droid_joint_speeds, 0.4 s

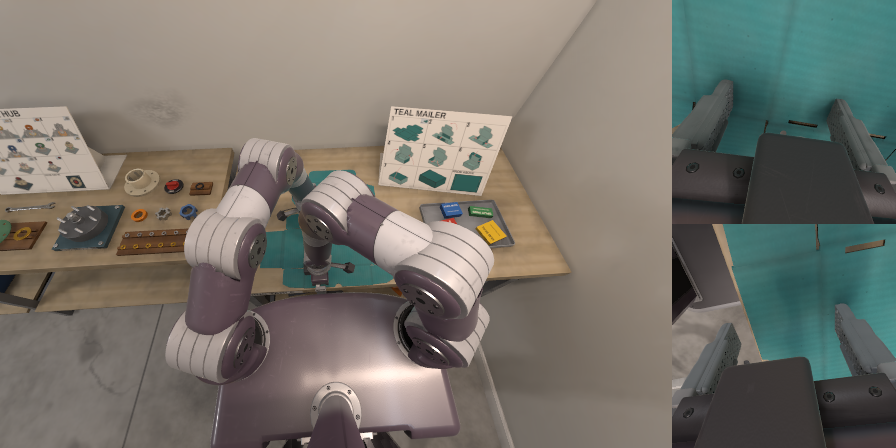R joints -48 25 59 90 -39 4 -4, 273 29 874, 7 1 -100, 100 1 7, 94. L joints -18 53 24 82 0 21 -72, 457 59 865, 0 0 -100, -100 -1 0, 94. Torso joints 811. Base. Camera 6 -5 1670, 50 -3 -86, -6 -100 0

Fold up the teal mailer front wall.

[0.00, 0.00, 0.00, 0.00, 0.00, 0.00, 0.00, 0.00, 0.18, 0.13, -0.11, -0.21, 0.00, 0.18, -0.18, 0.00, 0.000, 0.000, 0.000, 0.000]
